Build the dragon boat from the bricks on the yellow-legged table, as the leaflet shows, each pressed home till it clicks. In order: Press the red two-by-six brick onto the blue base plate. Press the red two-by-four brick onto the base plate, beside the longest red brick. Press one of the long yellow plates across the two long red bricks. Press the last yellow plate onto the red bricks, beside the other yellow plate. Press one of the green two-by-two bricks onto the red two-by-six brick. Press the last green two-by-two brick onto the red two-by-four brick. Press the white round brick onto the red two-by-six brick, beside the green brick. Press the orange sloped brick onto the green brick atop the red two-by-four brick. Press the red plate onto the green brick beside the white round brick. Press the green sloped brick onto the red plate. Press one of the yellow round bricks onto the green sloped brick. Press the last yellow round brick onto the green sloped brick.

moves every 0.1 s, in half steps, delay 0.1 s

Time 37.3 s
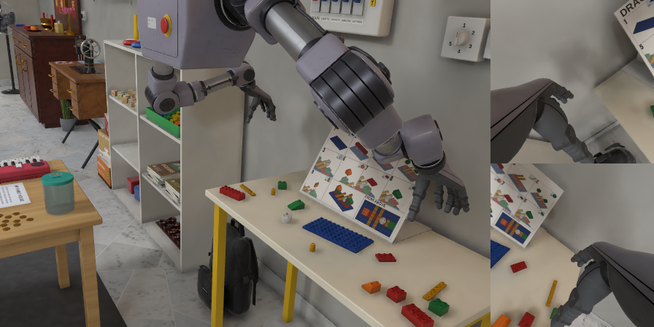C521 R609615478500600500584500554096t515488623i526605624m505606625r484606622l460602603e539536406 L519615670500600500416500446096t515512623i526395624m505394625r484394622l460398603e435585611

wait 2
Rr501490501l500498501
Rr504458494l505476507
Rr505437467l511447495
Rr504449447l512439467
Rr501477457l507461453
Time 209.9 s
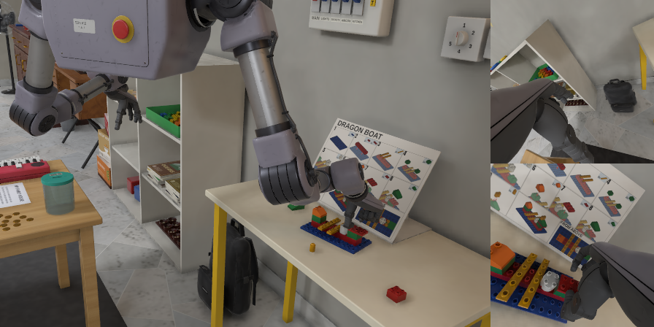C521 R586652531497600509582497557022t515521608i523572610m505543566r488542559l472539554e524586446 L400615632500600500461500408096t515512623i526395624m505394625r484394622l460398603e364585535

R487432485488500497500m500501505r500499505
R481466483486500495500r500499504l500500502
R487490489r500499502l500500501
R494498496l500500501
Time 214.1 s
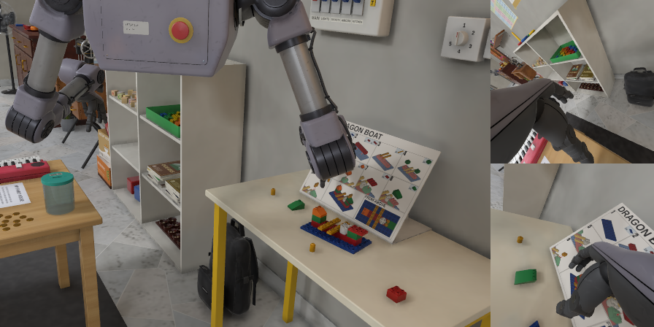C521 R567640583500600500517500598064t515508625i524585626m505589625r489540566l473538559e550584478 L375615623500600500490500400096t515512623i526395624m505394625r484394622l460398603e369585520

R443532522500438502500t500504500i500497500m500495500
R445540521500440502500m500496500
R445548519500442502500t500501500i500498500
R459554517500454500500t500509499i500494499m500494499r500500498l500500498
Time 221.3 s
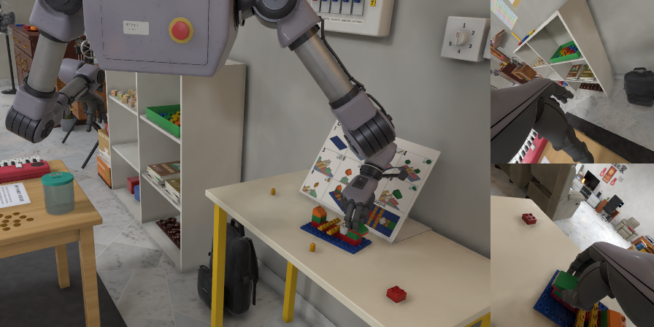C521 R587652531499600499432499427027t515525624i522567625m505567625r488543556l472540551e571572486 L375615623500600500490500400096t515512623i526395624m505394625r484394622l460398603e369585520

R500498500i500501500
R500494500t500500499i500501500m500501500
R500472500498504500500t500498500i500503500m500503500
R498452500498512500500t500493500i501507500m500507500r500499503l500499502
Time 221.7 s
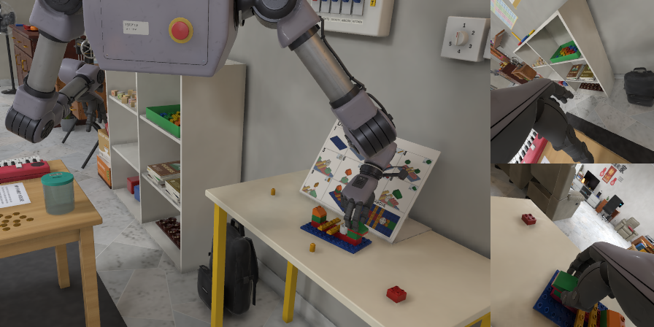C521 R586651531499600499431499427031t515523624i522569625m505569625r488543556l472540551e571572486 L375615623500600500490500400096t515512623i526395624m505394625r484394622l460398603e369585520

R492462497500532500500t500492500i501508500m500508500r500499505l500499504
R482484493500554500500t500495500i500505500m500505500r500499505l501498505
R475496492500566500500i500501500r500499505l500499505
R477500491502568502500t500501500r500499504l500499504
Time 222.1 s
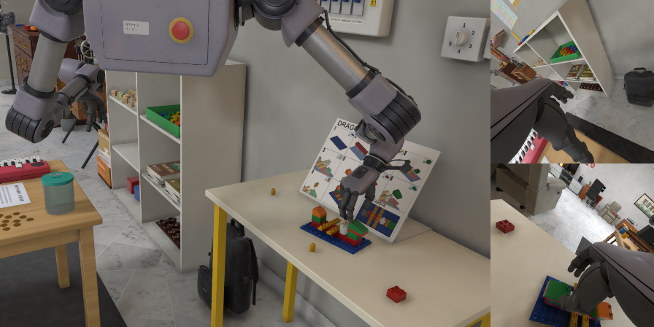C521 R584645530500600498413499450045t515516624i523577625m505576625r488542561l473538556e580562480 L375615623500600500490500400096t515512623i526395624m505394625r484394622l460398603e369585520

R479500491502568502500r500498504l500500503
R480500493502570500500
R478502493500568500500
R478504493502568502500
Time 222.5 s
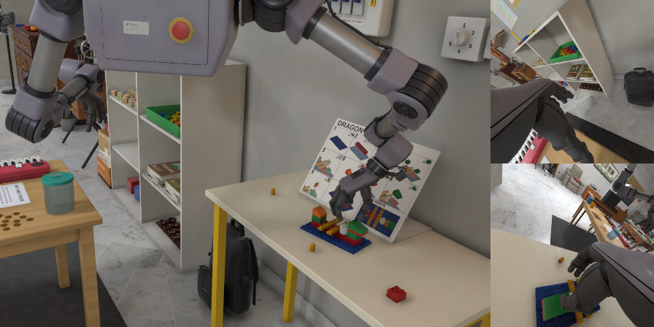C521 R580645528500600499400500492044t515517624i523576625m505576625r489540565l473538559e588547474 L375615623500600500490500400096t515512623i526395624m505394625r484394622l460398603e368585520

R478504493502568502500
R479504491502568500500
R477504491500570500500
R480504493500566500500
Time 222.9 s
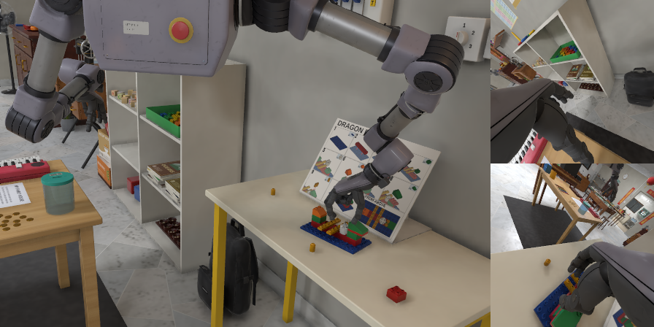C521 R574645527499600500412499547044t515517624i523576625m505576625r489540566l473538559e594533472 L375615623500600500490500400096t515512623i526395624m505394625r484394622l460398603e369585520

R484504495502550500500
R488504497502534500500
R492504497500524500500
R494502498500524500500
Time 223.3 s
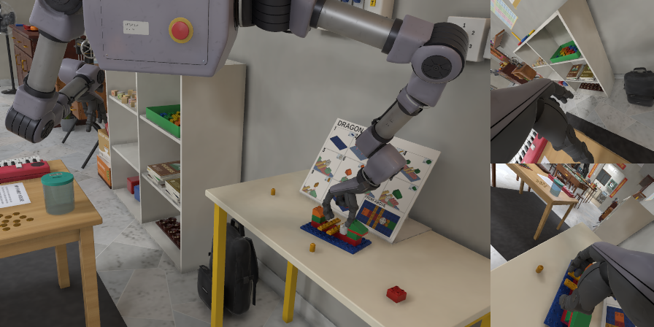C521 R571646526499600500432499573044t515517624i523576625m505576625r489540566l473538559e595527471 L375615623500600500490500400096t515512623i526395624m505394625r484394622l460398603e369585520

R492502497500524500500e477520449
R490502497500526500500e459536426
R486502497500530500500
R490502497502532498500
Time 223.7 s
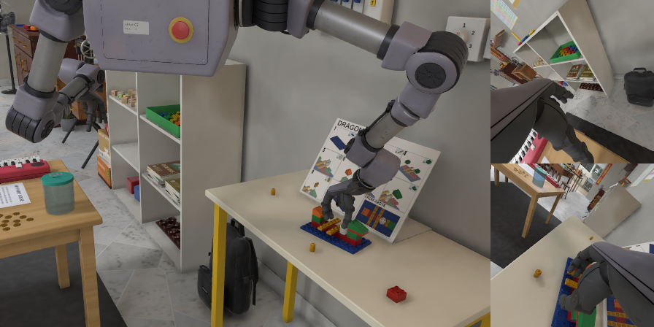C521 R569647525498600500447499585044t515517624i523576625m505576625r489540566l473538559e591530462 L375615623500600500490500400096t515512623i526395624m505394625r484394622l460398603e369585520

R490502499502532498500
R488504495500536498500
R486506495500546500500
R482508495500554500500
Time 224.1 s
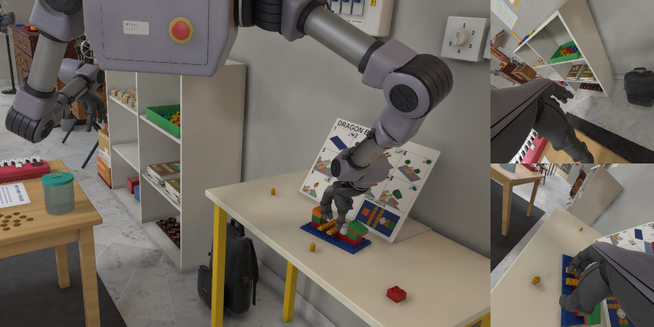C521 R567647524499600500471500596044t515517624i523576625m505576625r489540566l473538559e578540447 L375615623500600500490500400096t515512623i526395624m505394625r484394622l460398603e369585520

R478508493500560498500
R478508493502566498500
R478510493502568500500
R478510495502566500500
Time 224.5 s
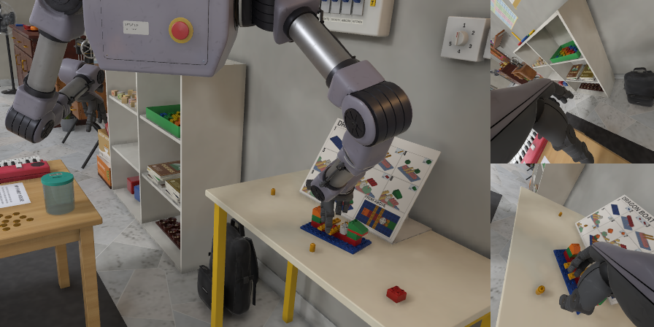C521 R562649523500600500516500599044t515517624i523576625m505576625r489540566l473538559e558550436 L375615623500600500490500400096t515512623i526395624m505394625r484394622l460398603e369585520

R478510495500568500500
R478512493500566500500
R478514493500568500500
R478518495500564500500
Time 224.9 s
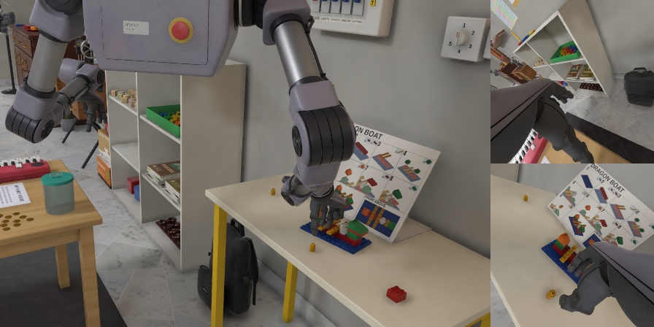C521 R557651521500600501562500579044t515517624i523576625m505576625r489540566l473538559e536561432 L375615623500600500490500400096t515512623i526395624m505394625r484394622l460398603e369585520

R482522495498554500500
R486524497498540500500
R494518498500524498500
hold
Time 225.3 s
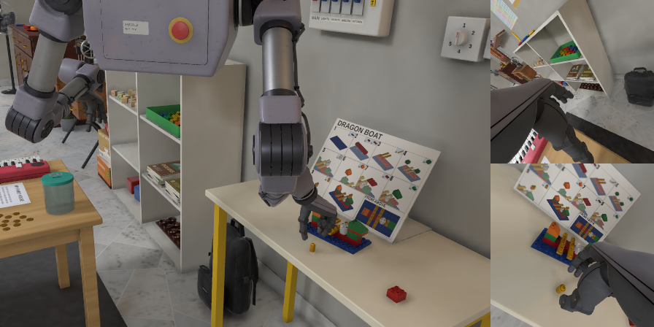C521 R554655521499600500585500553044t515517624i523576625m505576625r489540566l473538559e518569437 L375615623500600500490500400096t515512623i526395624m505394625r484394622l460398603e369585520

R500500498
hold
R500500500
hold
R500506500t500503500i500497500m500497500
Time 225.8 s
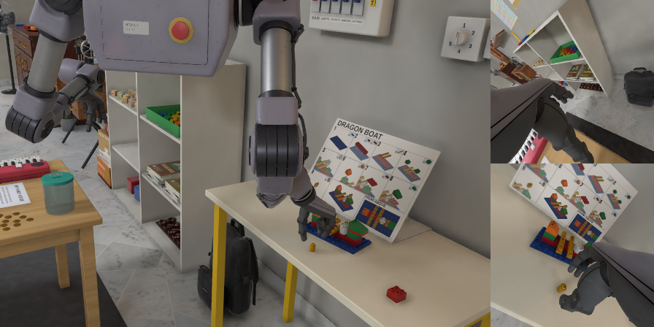C521 R554656520500600500587500550044t515517624i523576625m505576625r489540566l473538559e516570438 L375615623500600500490500400096t515512623i526395624m505394625r484394622l460398603e369585520

R500516500t500506500i499494500m500494500
R500526500t500509500i499491500m500491500
R500530500t500511500i499489500m500490500
R500528500t500510500i499489500m500489500
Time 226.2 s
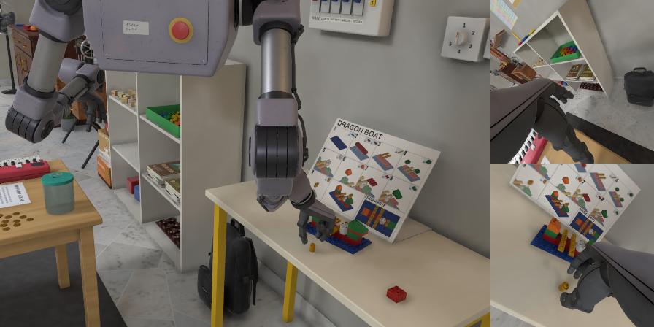C521 R554659520500600500587500550033t515523624i523571625m505570625r489540566l473538559e517571439 L375615623500600500490500400096t515512623i526395624m505394625r484394622l460398603e369585520

R500522498t500509500i500495500m500496500
R500514500t500503500i500495500m500495500
Rt500502500
Rt500502499i500497499m500498499
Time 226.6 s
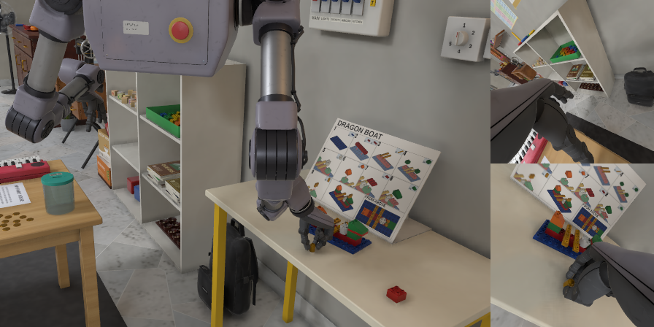C521 R554664520500600500587500550013t515533624i522561625m505562625r489540566l473538559e517573441 L375615623500600500490500400096t515512623i526395624m505394625r484394622l460398603e369585520

Rt501512496i499493497m500494497r500501498l500500498
Rt502521492i499489496m500491496r500500497
Rt502522491i499489496m500490495l500500497
Rt502522492i499489496m500490496r500500497
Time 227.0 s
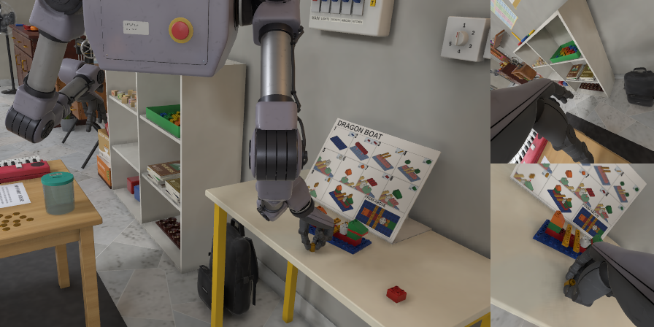C521 R554664520500600500587500550008t515536623i521558625m505559624r489540564l473538558e517573441 L375615623500600500490500400096t515512623i526395624m505394625r484394622l460398603e369585520

Rt502520492r500500497l500500498
Rt502519493i499490496l500500498
Rt502516494i499491497m500491496r500500497l500500498
Rt502514495i499492497m500492496l500501498
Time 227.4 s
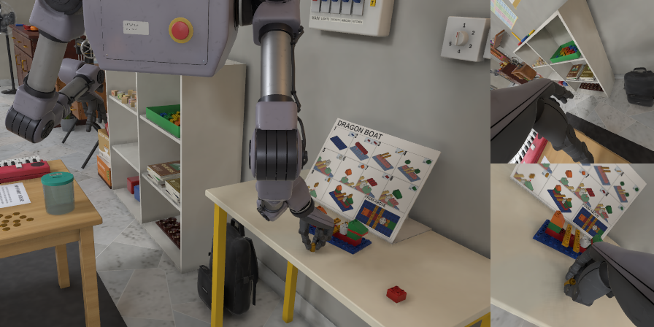C521 R554664520500600500587500550007t515536623i521558625m505559625r489540560l473538555e517573441 L375615623500600500490500400096t515512623i526395624m505394625r484394622l460398603e369585520

Rt502512496i499493498m500493497r500501497l500501498
Rt501511496m500494497l500501498
R502486500t501510497i500494498m500495498l500501498
R506456502t501509497r500501499
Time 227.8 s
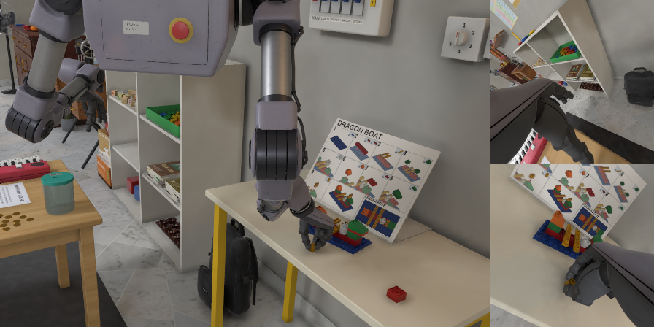C521 R554664520500600500587500550007t515536623i521558625m505559625r488541557l473539553e517573441 L375615623500600500490500400096t515512623i526395624m505394625r484394622l460398603e369585520

R523428509l500501499
R551412521i500495498r500501499l500501499
R580414533500498498500
R603436542
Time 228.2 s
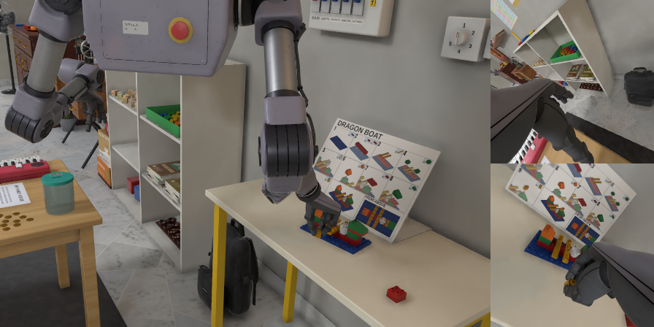C521 R559651522500600500587500550008t515535624i521558625m505559625r488542556l472540551e524568437 L375615623500600500490500400096t515512623i526395624m505394625r484394622l460398603e369585520

R601464544500500496500t501511496i500494498r500501500
R582490537502500496500
R552506523t501512496i499493498m500494498
R523510509t501513495m500494497
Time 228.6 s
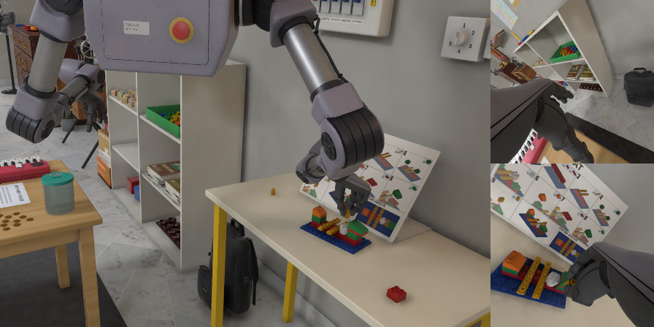C521 R579642531502600501586498551008t515536623i521558625m505559625r488543556l472540551e552563442 L375615623500600500490500400096t515512623i526395624m505394625r484394622l460398603e369585520

R504508502m500493497
Rt501513496
Rt501512496m500494497
hold
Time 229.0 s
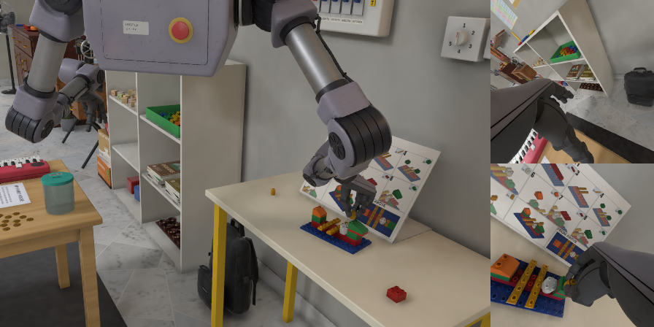C521 R582644532502600501586497551007t515536623i521558625m505559625r488543556l472540551e554563444 L375615623500600500490500400096t515512623i526395624m505394625r484394622l460398603e369585520

hold
R502506498502500498500t501511497i500494498m500495498
R502510498
R502510498502500498500
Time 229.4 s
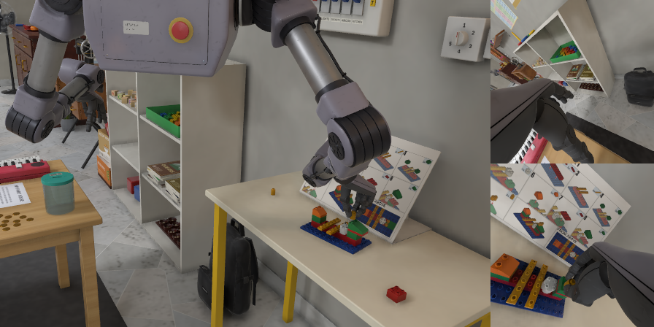C521 R582644532503600502586497551008t515535623i521558625m505559624r488543556l472540551e554563444 L375615623500600500490500400096t515512623i526395624m505394625r484394622l460398603e369585520

R500506500
R500506500t501510497i500495498
R500506500t501509497m500496498
Rt501508497
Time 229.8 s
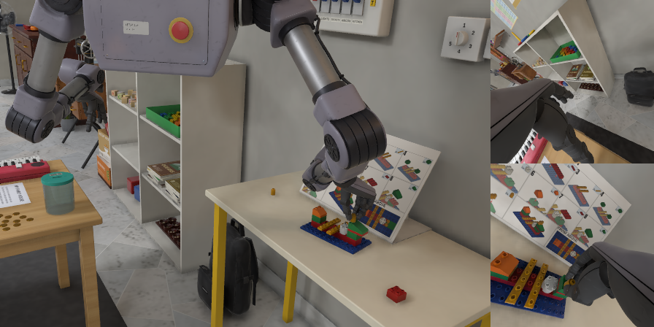C521 R582646532504600502586495551008t515535624i521558625m505559625r488543556l472540551e552564444 L375615623500600500490500400096t515512623i526395624m505394625r484394622l460398603e369585520

R500504500
Rt501510496m500495498
R498502500t501514496i500494498m500494498
R498502498t502517494i499492497m500493497
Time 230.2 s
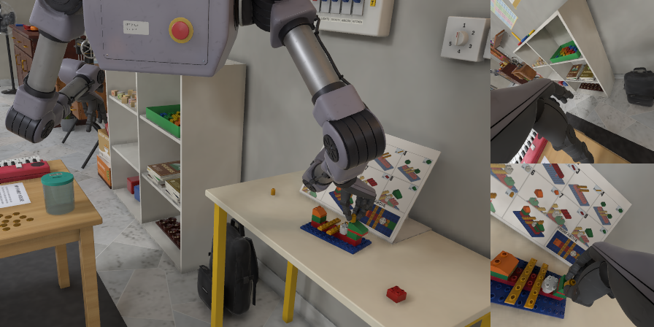C521 R582646532504600502586495551008t515535623i521557625m505558624r488543556l472540551e552564444 L375615623500600500490500400096t515512623i526395624m505394625r484394622l460398603e369585520

R500504498t502519493i499491496m500492496
R500508498t502517494i499491497
R500510498t502516494i499492497
R500512498m500493497
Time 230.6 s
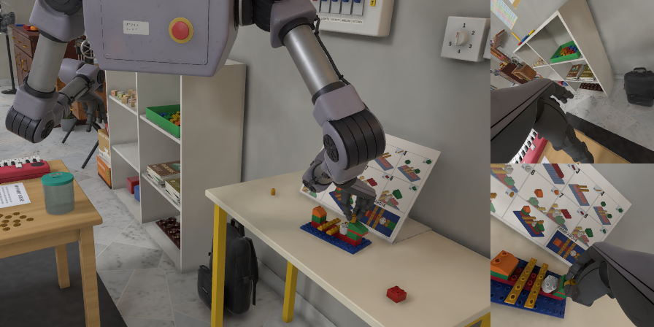C521 R582646532504600503586495551007t515536623i521557624m505558624r488543556l472540551e552565444 L375615623500600500490500400096t515512623i526395624m505394625r484394622l460398603e369585520

R500510498t501515495
Rt501514495i499492497
hold
R500506498
R500502498t501513496i499493498m500494498
Rt501514495
Rm500493497
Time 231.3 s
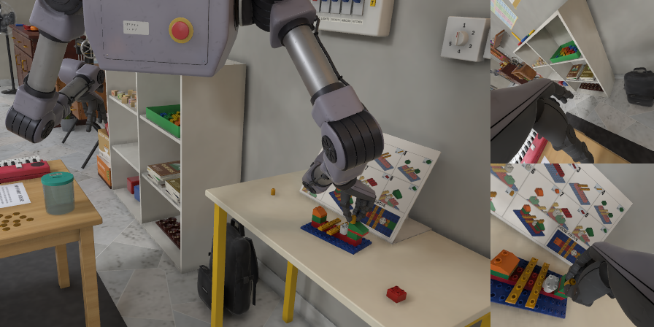C521 R582647532504600503586495551007t515536623i521558625m505559624r488543556l472540551e551565444 L375615623500600500490500400096t515512623i526395624m505394625r484394622l460398603e369585520

Rt501513496
hold
Rt501509497i500495498m500495498
R500502498t500503499i500498499m500498499
Rt500500499i500501500m500501500
R500500498t500499500
Ri500501500m500501500
Rt500499500i500501500m500501500
R500494500t500497500i500503500m500503500
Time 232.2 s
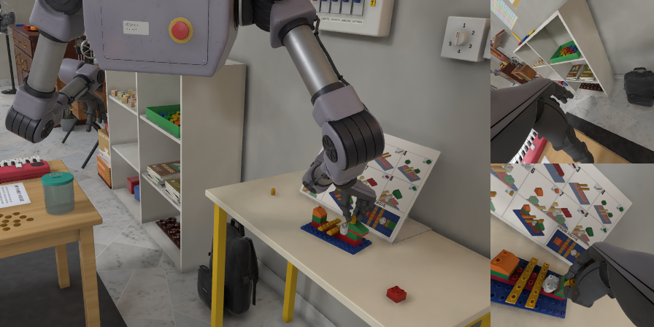C521 R582647532504600502586495551011t515534623i522559625m505560625r488543556l472540551e551565444 L375615623500600500490500400096t515512623i526395624m505394625r484394622l460398603e369585520

R498472504500498500500t500492500i501509500m500508500r500499503l500499502
R493452512500494500500t500491501i501510500m500509500r500499505l500499504
R473464548500480500500r500499505l500499505
R449488583500466502500t500496501r500499505l500499505
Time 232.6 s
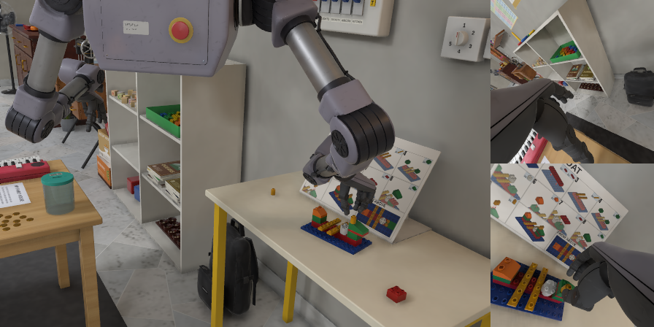C521 R581640533504600502584495554027t515526624i522568625m505569625r488542560l473539553e555562443 L375615623500600500490500400096t515512623i526395624m505394625r484394622l460398603e369585520

R432500606500456502500r500499505l500499504
R434504606498456502500r500499504l500499503
R438508602498456500500m500500501l500499502
R438510604498454500500r500499501
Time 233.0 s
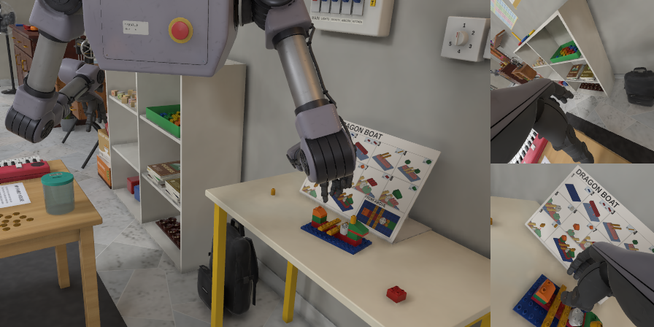C521 R568641555502600502564497577032t515523625i523570625m505570625r489541565l473538558e543576453 L375615623500600500490500400096t515512623i526395624m505394625r484394622l460398603e369585520

R436512604498456502500
R436512604500456502500
R436514604500454500500
R438516600498456500500
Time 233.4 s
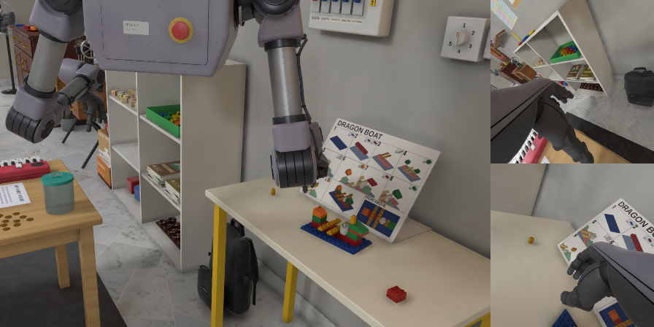C521 R554643578500600502535498594032t515523625i523570625m505570626r489540566l473537559e529589472 L375615623500600500490500400096t515512623i526395624m505394625r484394622l460398603e369585520

R438518600498456500500
R440522600500456500500
R438528600500458500500
R444534592498462500500
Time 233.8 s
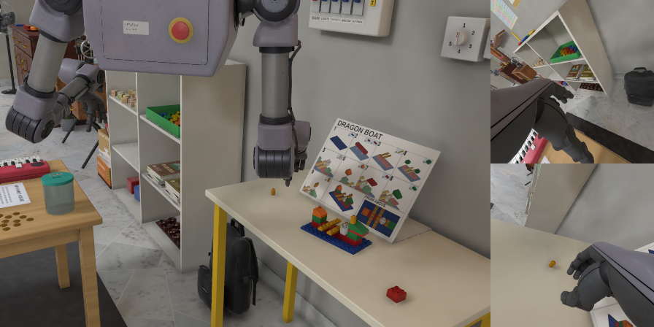C521 R540648600500600501503499600032t515523625i523570625m505570626r489540566l473537559e521593495 L375615623500600500490500400096t515512623i526395624m505394625r484394622l460398603e369585520

R456538571498470500500
R473538546500480500500
R487526519500490500500
R496510504
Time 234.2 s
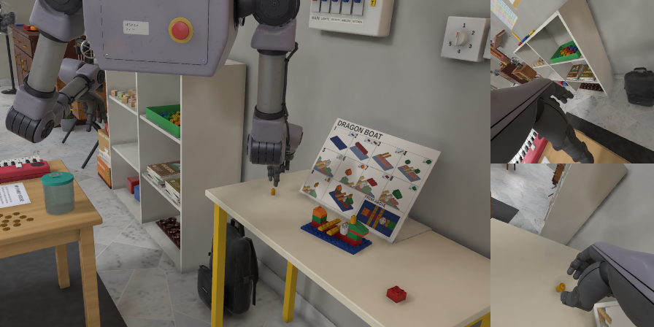C521 R532656614500600500483500599032t515523625i523570625m505570626r489540566l473537559e517592513 L375615623500600500490500400096t515512623i526395624m505394625r484394622l460398603e369585520

R502502500502500500500
R502500500
hold
Rt500503500i500499500m500497500
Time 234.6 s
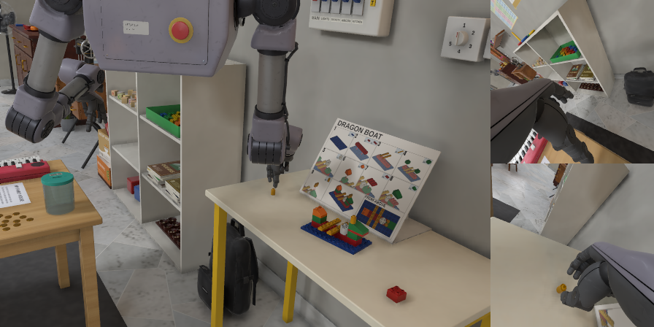C521 R532656614500600500483500598032t515523625i523570625m505570626r489540566l473537559e517592514 L375615623500600500490500400096t515512623i526395624m505394625r484394622l460398603e369585520

R500512498t500506500i500496500m500494500
R502524498t500509500i499492500m500491500
R502530498t500505500i499490500m500494500
R502530500t500505500i500496500m500494500
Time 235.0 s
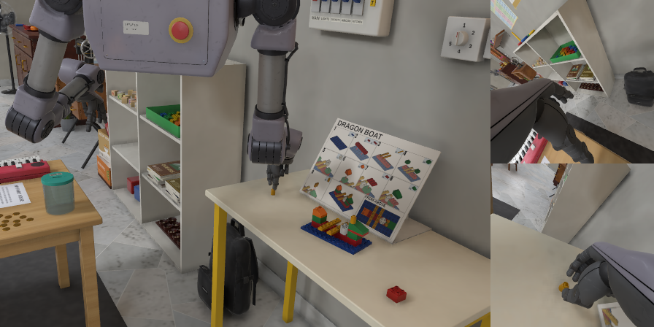C521 R532660613500600500483500599019t515530625i522565625m505563626r489540566l473537559e517592514 L375615623500600500490500400096t515512623i526395624m505394625r484394622l460398603e369585520

R500524500t500504500i500496500
R500516500t501508498i500497499m500495498
R500508500t500501500i500499500m500499500
R500504500t500502500m500498500
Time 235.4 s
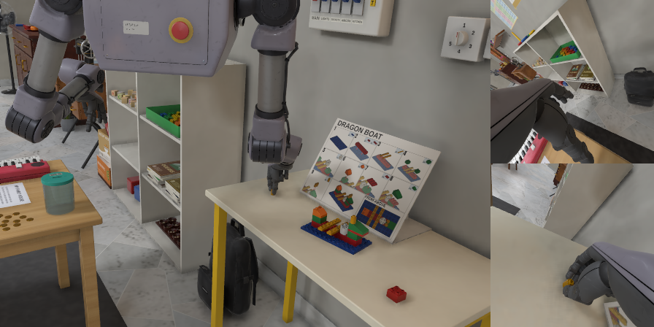C521 R532664613500600500483500599010t515534624i522560625m505558625r489540566l473537559e518591516 L375615623500600500490500400096t515512623i526395624m505394625r484394622l460398603e369585520

Rt500507498i500497499m500497499r500500499l500500499
Rt501513496i500494498m500494497r500500497l500500497
Rt501509497i500496499m500496498
Rt501506498m500497499r500500497
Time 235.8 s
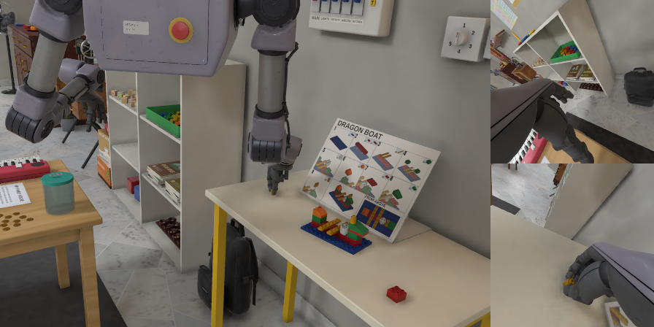C521 R532664613500600500483500599008t515536624i522560625m505558625r489540564l473537557e518591516 L375615623500600500490500400096t515512623i526395624m505394625r484394622l460398603e369585520

Rr500500497l500500498
Rt500505498i500497499l500500498
Rr500500497l500500498
Rm500498499r500501498l500501498
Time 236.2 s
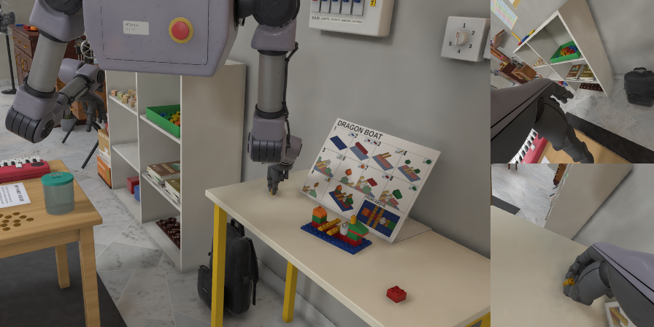C521 R532664613500600500483500599009t515535624i522560625m505558625r489540561l473537555e518591516 L375615623500600500490500400096t515512623i526395624m505394625r484394622l460398603e369585520

R502496498t501508498i500496499m500497498r500501498
R505472492500506500500t501510497i500495498m500496498r500501498
R515446479500516500500t501511497m500495498r500501498l500501498
R531440454500536500500t501511497i500494498
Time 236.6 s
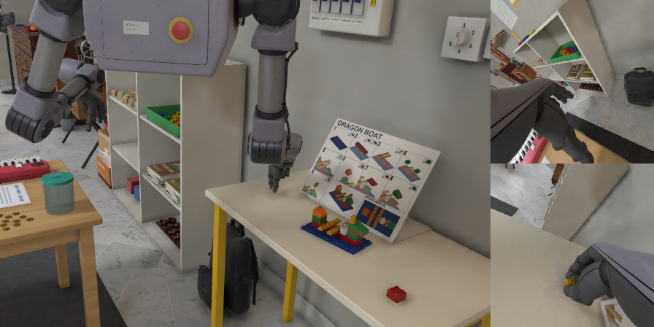C521 R533660612500600500486500599008t515535624i522560625m505558625r488541558l473538553e518592514 L375615623500600500490500400096t515512623i526395624m505394625r484394622l460398603e369585520

R550444429500556500500t501512496r500501499
R557456416500564500500m500494497r500501499l500501499
R559466416500566500500t501511497m500495498r500501499
R561472418500568500500t501510497
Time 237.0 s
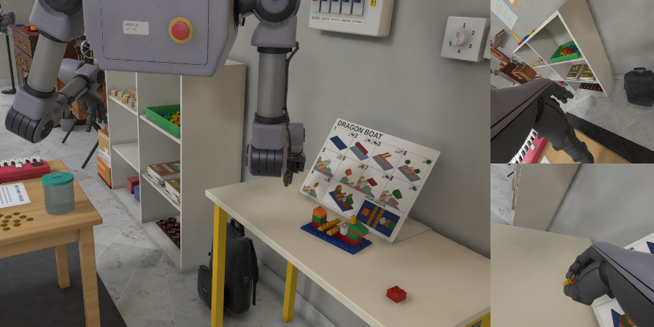C521 R543649597500600501526499597008t515536624i522560625m505558625r488542556l472540551e517593498 L375615623500600500490500400096t515512623i526395624m505394625r484394622l460398603e369585520

R559478418500568500500t501509497
R559484416500568500500
R561486416500568500500t501508498i500495499m500496499
R561488416498568500500
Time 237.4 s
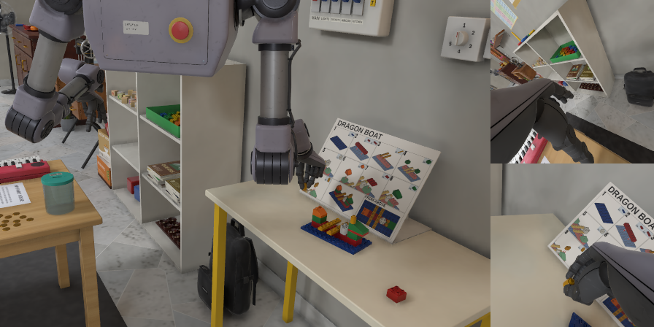C521 R556644580499600502569499572008t515536624i522560625m505558625r488543556l472540551e519592483 L375615623500600500490500400096t515512623i526395624m505394625r484394622l460398603e369585520

R559490418498566498500t501507498m500496498
R559492418500566498500t501506498i500497499m500497498
R559494418500568498500t500504499m500498499r500500501l500500501
R561496416498568500500t500503499i500498499m500499499r500499502l500499502
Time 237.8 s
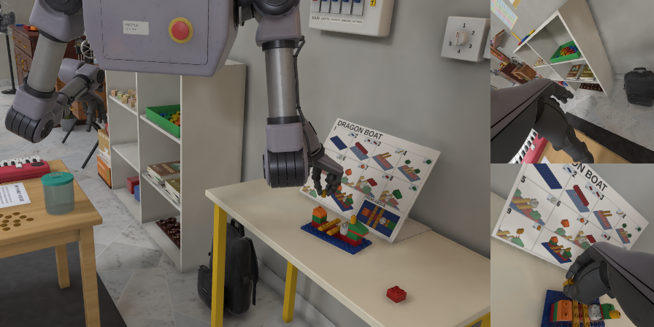C521 R568642562500600502595499530009t515535624i522560625m505558625r488543556l472540551e526590474 L375615623500600500490500400096t515512623i526395624m505394625r484394622l460398603e369585520

R559498418498566500500t500504499
R559500418498566498500r500499502l500499502
R557502420498564498500t500507498i500496499m500497499l500500501
R548506433498554500500t501509498m500496499r500501500l500501499
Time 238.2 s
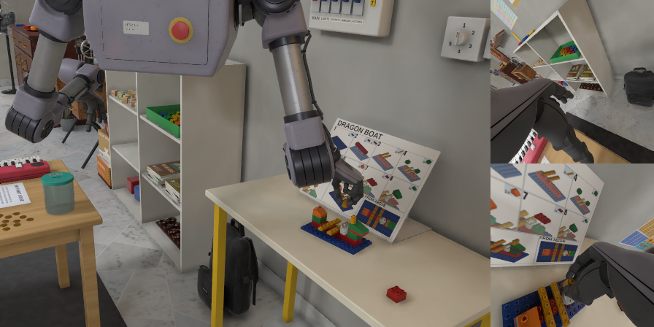C521 R581641544501600502598499482009t515535624i522560625m505558625r488542558l473539553e537585468 L375615623500600500490500400096t515512623i526395624m505394625r484394622l460398603e369585520

R535512452498540500500i500495499r500501498
R518512473498522500500l500501498
R505508492t501506498i500496499m500497499
Rt500504498i500497499m500498499
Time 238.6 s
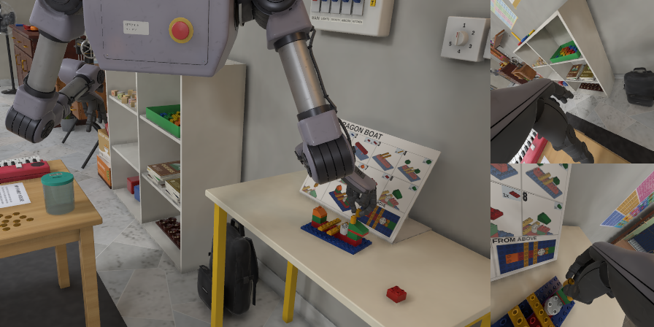C521 R587643536501600501591499459008t515536624i522560625m505558625r488543557l472540552e546582466 L375615623500600500490500400096t515512623i526395624m505394625r484394622l460398603e369585520

Rt500503499i500498499r500499501l500499501
R500502500t500502499m500499499r500499502l500499502
Rt500504499r500499503l500499503
Rt501507498i500496499m500498499r500500502
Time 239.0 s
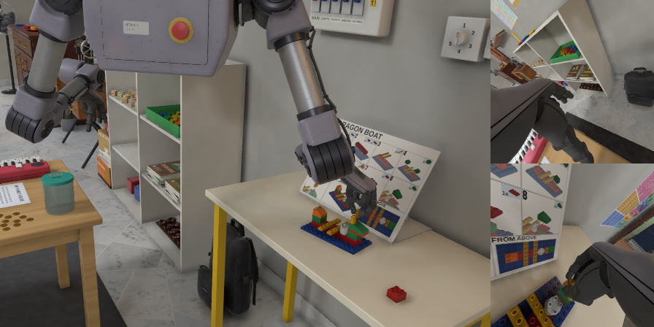C521 R587644536501600501591499459010t515534624i522560625m505558625r488542558l472539553e546582466 L375615623500600500490500400096t515512623i526395624m505394625r484394622l460398603e369585520

R496500496498500496500t501509498i500495499m500496499r500501499l500500499
R490502493t501510497r500501498
R490506493498500496500i500494498r500501497
R496506496t501507498i500496499l500501498
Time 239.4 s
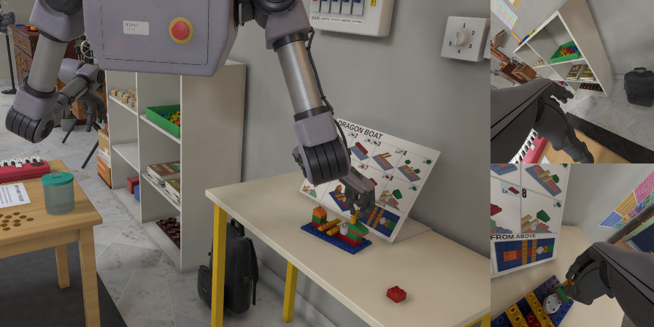C521 R586644535503600500591497459008t515536624i522560625m505558625r488542558l472539553e544582466 L375615623500600500490500400096t515512623i526395624m505394625r484394622l460398603e369585520

R500506500t501505499m500497499l500501499
R500506500t500504499i500497499m500498499r500500501
R500506500t500503499i500498499m500499499r500499502l500499502
R500506500t500503499r500499503l500499503
